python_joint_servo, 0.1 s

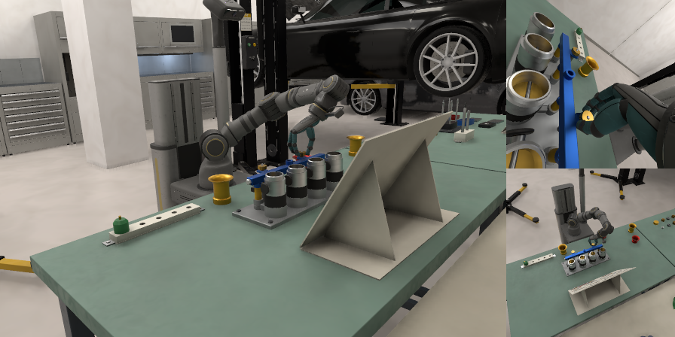R joints 124 -60 89 68 25 114 104, 454 26 124, 0 0 -100, -65 -76 0, 18, tips 14 23 104, 19 52 106, 4 55 106. Torso joints 429. Base. Camera 1188 -921 419, -68 68 -28, 71 70 -4
arm.servo_j([2.171, -1.041, 1.557, 1.186, 0.434, 1.995, 1.809])
arm.gripper.move(0.018)
arm.move_thumb(0.014, 0.023, 0.104)
arm.move_index(0.019, 0.052, 0.106)
arm.move_middle(0.004, 0.055, 0.106)
torso.move(0.429)
base.move(0.000, 0.000, 0.000)

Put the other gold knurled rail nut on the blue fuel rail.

arm.servo_j([2.096, -1.009, 1.555, 1.258, 0.391, 1.900, 1.720])
arm.gripper.move(0.021)
arm.move_thumb(0.014, 0.022, 0.104)
arm.move_index(0.019, 0.055, 0.106)
arm.move_middle(0.004, 0.058, 0.106)
